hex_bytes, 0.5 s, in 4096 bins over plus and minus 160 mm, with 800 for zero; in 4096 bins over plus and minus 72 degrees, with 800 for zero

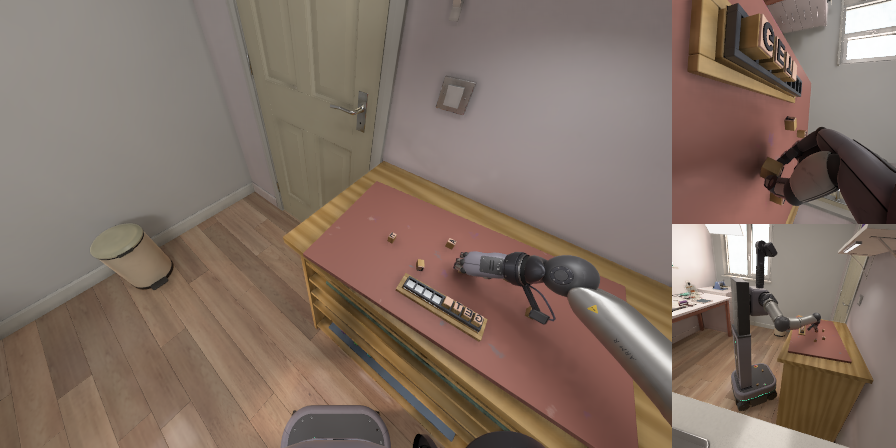R 314 501 312, 12 80 58, -98 0 20, 5, tips 13 27 104, 13 51 105, 5 37 54, -8 36 48. Base. Head 0 48. Camera 1396, 0 74 67, 100 0 0

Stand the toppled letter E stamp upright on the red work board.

85F80381B7FF7FB800FFF800800800800800800800800800800800800800800800800800
